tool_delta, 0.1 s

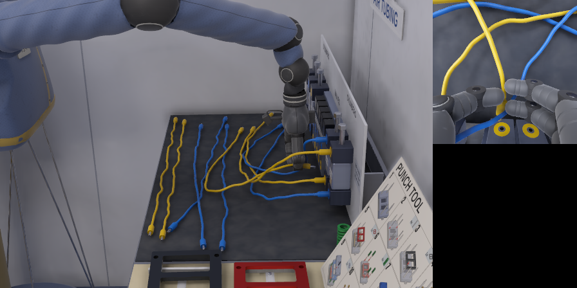R 191 764 1587, 5 100 0, 3 0 100, 0, tips 0 -12 159, 15 9 160, -15 12 159. Base. Camera 821, -1 40 92, 100 3 0

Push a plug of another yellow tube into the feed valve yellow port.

R503500487500498500501t500504497i500497498m500499500
